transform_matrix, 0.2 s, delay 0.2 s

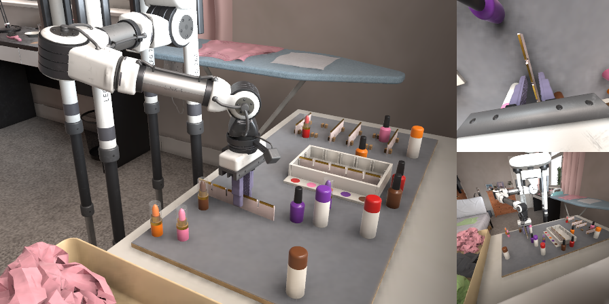R 623 -85 42, 0 1 -100, 23 -97 -1, 24. Base. Camera 1224 -638 540, -69 59 -43, 65 76 0
matrix: 0.973 0.229 0.000 0.623 0.229 -0.973 0.006 -0.085 0.001 -0.006 -1.000 0.042; gripper: 0.024
base: 0.000 0.000 0.000

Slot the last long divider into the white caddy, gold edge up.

matrix: 0.974 0.229 0.001 0.623 0.229 -0.974 0.006 -0.085 0.002 -0.005 -1.000 0.042; gripper: 0.000
